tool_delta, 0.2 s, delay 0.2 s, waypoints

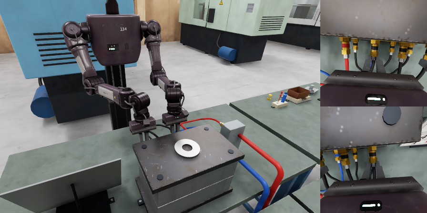R -64 566 622, 7 98 -18, -91 -1 -40, 13. L 82 567 687, 8 98 -17, -92 0 -40, 13. Base. Camera 1586, 1 51 86, 100 -1 0

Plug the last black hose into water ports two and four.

R506501502501505501511 L506499501500502500511 B501500500
